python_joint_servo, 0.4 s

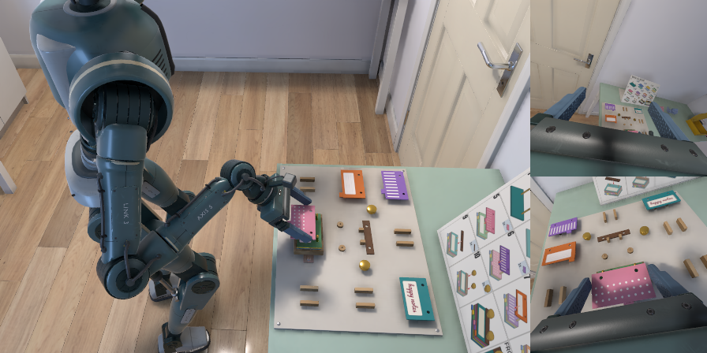R joints -21 32 -6 134 -7 -73 -131, 381 -320 67, 68 -26 -69, -36 -93 0, 99. L joints 88 41 -33 122 76 -83 -128, 436 99 562, 72 -60 -36, -54 -80 26, 110. Torso joints 435. Base. Camera 105 -922 915, 19 66 -73, 95 -30 -1
right.servo_j([-0.373, 0.556, -0.113, 2.344, -0.121, -1.267, -2.290])
right.gripper.move(0.099)
left.servo_j([1.540, 0.724, -0.578, 2.127, 1.320, -1.454, -2.234])
left.gripper.move(0.110)
torso.move(0.435)
base.move(0.000, 0.000, 0.000)

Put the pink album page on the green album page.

right.servo_j([-0.352, 0.563, -0.110, 2.322, -0.103, -1.262, -2.295])
right.gripper.move(0.095)
